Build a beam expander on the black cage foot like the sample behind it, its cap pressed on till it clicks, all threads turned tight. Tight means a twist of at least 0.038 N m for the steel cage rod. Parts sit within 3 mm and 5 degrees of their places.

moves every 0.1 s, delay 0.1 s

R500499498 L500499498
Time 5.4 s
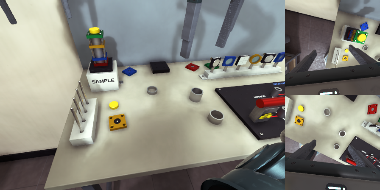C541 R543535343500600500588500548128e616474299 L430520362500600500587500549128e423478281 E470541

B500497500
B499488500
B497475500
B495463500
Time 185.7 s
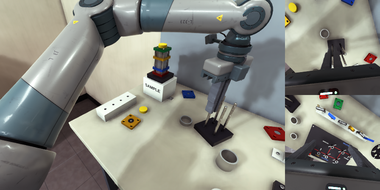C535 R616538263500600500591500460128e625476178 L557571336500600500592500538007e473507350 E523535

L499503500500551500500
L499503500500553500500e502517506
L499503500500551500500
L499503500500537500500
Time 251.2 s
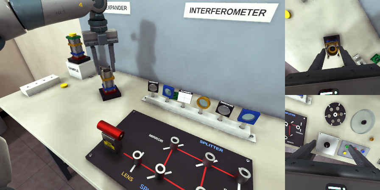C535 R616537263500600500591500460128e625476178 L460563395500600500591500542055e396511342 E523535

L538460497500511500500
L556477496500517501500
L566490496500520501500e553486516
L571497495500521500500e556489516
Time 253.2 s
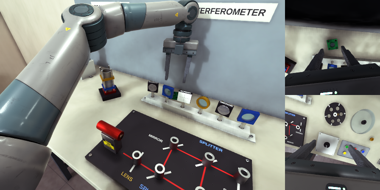C535 R616537262500600500591500460128e625476178 L539575390499600500594500467068e461513355 E523535

L499518499
hold
hold
hold
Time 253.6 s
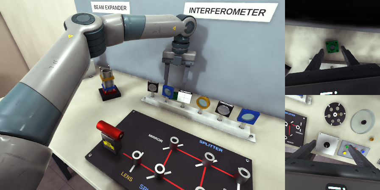C535 R616537262500600500591500460128e625476178 L539583390500600500594500467068e460517357 E523535

hold
hold
L498499500
hold
hold
L498499499
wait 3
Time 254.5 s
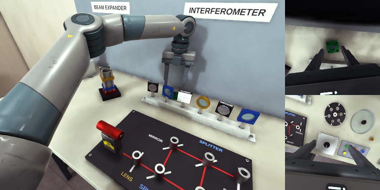C535 R616537262500600500591500460128e625476178 L539583390500600500594500467068e460517357 E523535

L499506499
L499514499e501506502
L499522499e501509503
L499525500
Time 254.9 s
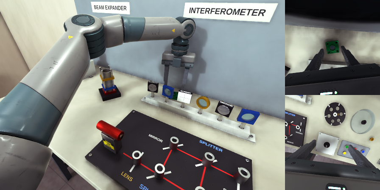C535 R616538262500600500591500460128e625476178 L539586390500600500594500467068e460518357 E523535

L499522500
L498517499
L499509499
hold
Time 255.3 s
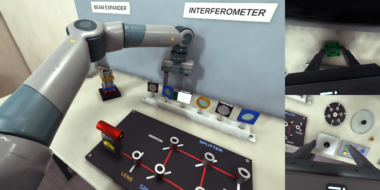C535 R616538262500600500591500460128e625476178 L539593390500600500594500467068e460521358 E523535

hold
L499499499500500500480
hold
hold
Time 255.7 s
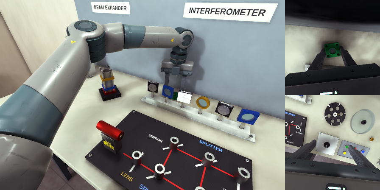C535 R616538262500600500591500460128e625476178 L539594390500600500594500467055e460521359 E523535

hold
L499497500
L499489500500499500500
L499477500500497500500
L499459499501494500500
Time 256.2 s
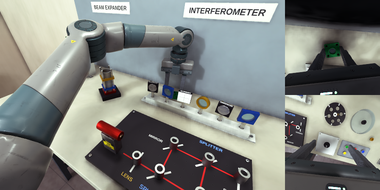C535 R616538262500600500591500460128e625476178 L539592390500600500594500467056e460521358 E523535

L498445499501491500500
L498435499500488500500
L497431499500487500500e510468485
L494431499500486500500e509467484
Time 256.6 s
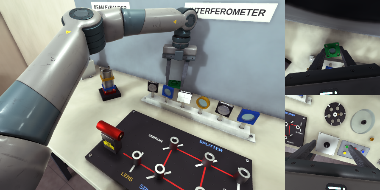C535 R616538262500600500591500460128e625476178 L539575390500600500597500477056e461514356 E523535

L487433499500486500500e503468484
L471444500500485500500e486473488
L455457502500484500500
L441474503500485500500
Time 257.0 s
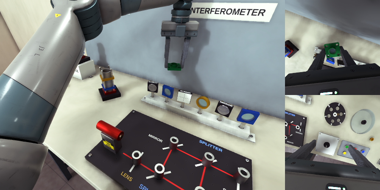C535 R616538262500600500591500460128e625476178 L533555391500600500600500494056e461503351 E523535

L434486503500486499500
L430495503500487500500
L429498502499487500500e439500496
L429499502499487500500e441501493
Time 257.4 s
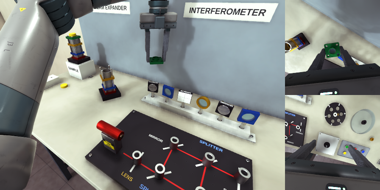C535 R616537262500600500591500460128e625476178 L513550392500600501600500510056e443500350 E523535

L430499502499487500500
L430499502500487500500
L430499503500487501500
L430499503500487501500
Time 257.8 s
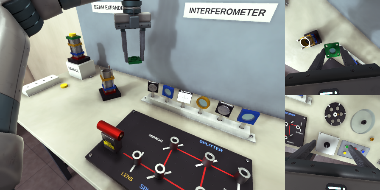C535 R616537262500600500591500460128e625476178 L493550393500600500597500523056e422500348 E523535

L431499502500488501500e452509486
L436503502500488500500e456510486
L445507501500490500500e462511487
L461513501500493500500e473512492
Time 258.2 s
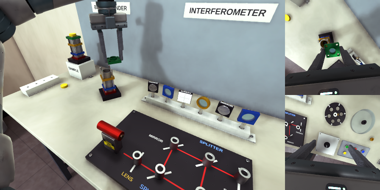C535 R616537263500600500591500460128e625476178 L468550395500600500593500538056e405504343 E523535

L477517500
L490514500
hold
hold
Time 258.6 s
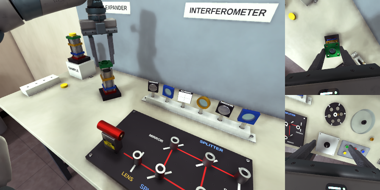C535 R616537263500600500591500460128e625476178 L460555395500600500591500542056e398507341 E523535

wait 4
L501499498
hold
hold
hold
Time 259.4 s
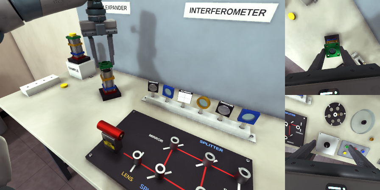C535 R616537263500600500591500460128e625476178 L460556395500600500591500542056e397508341 E523535

hold
L500502499
L500506499
L500509499
L499511499
